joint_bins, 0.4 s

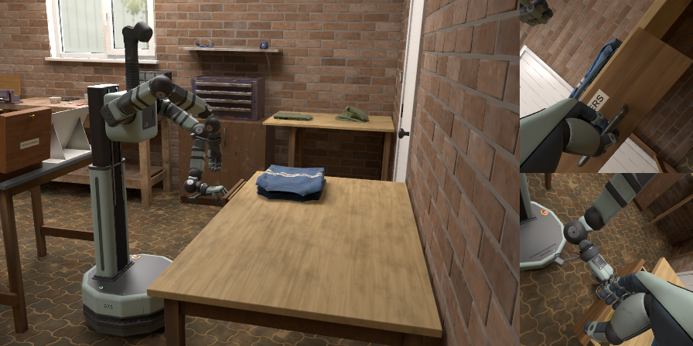R joints 121 18 43 95 37 -29 -99, 485 -113 894, 1 -40 -92, 0 92 -40, 38, tips 13 14 105, 18 65 106, 3 65 105, -11 65 102. L joints 68 -6 28 73 -27 87 -55, 528 -10 701, 69 -1 -72, -72 2 -69, 0, tips 12 -37 103, 18 -41 104, 4 -38 102, -10 -37 100. Torso joints 705. Base. Camera 1154 -2104 1438, -21 94 -26, 97 22 2

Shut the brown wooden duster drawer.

128 128 128 128 128 128 128 120 128 128 128 128 128 128 128 128 128 128 128 128 125 130 135 111 133 114 129 1 128 128 128 128 128 128 128 128 128 128 128 129 128 128 128 128
